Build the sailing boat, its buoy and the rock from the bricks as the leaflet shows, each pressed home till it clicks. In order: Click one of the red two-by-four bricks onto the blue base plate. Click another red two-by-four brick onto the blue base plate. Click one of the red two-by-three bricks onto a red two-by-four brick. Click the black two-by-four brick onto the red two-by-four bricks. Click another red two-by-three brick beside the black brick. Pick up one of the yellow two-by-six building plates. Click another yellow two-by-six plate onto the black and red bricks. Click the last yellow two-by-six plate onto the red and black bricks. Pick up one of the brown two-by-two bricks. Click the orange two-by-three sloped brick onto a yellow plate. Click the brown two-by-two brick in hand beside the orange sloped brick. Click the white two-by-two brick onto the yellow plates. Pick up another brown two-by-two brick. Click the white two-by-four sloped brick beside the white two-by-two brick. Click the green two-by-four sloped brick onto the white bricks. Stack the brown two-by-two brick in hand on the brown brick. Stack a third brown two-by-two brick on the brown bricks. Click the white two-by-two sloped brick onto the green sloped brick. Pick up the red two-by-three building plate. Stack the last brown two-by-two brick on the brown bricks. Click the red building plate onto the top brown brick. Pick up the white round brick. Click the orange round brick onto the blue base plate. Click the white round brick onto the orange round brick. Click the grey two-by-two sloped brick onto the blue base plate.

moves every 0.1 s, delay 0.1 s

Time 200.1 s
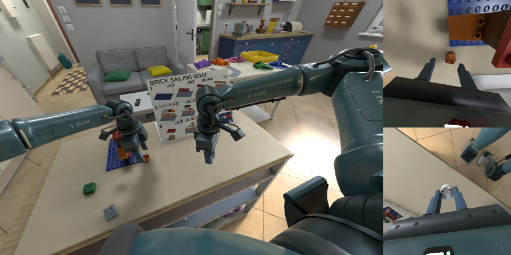C540 R516599321511599496461500408029e583527324 L450614339512599501492500600055e405544276 E477540

R499499497 L500501500
hold
hold
hold
L500509500500501500500
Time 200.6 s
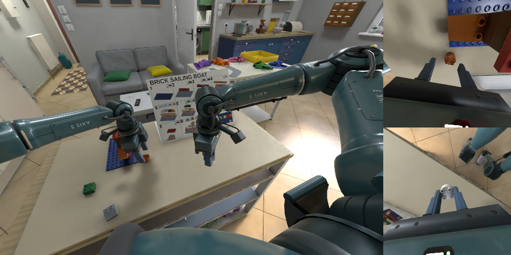C540 R516599320511599496460500408029e583527324 L450614339512599501492500600055e405544276 E477540

L500518499
L500519499500501500500
L500513500
L500507500
